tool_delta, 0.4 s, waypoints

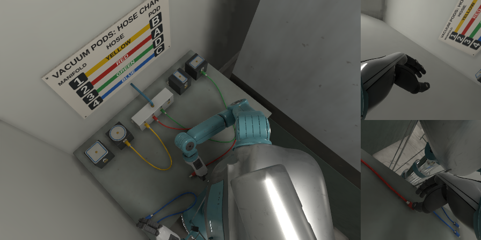R 87 1119 167, -5 100 -3, 58 0 -81, 25, tips 15 27 124, 24 66 126, 7 66 125. L -125 911 -55, -87 39 28, 29 89 -34, 25, tips 15 -26 124, 24 -67 126, 6 -67 125. Base. Camera 1181, 0 94 35, 100 -1 0

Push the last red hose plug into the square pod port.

R497499545499503500499t500500500m500500500 L500500500t500500500i500500500m500499500 B500500500
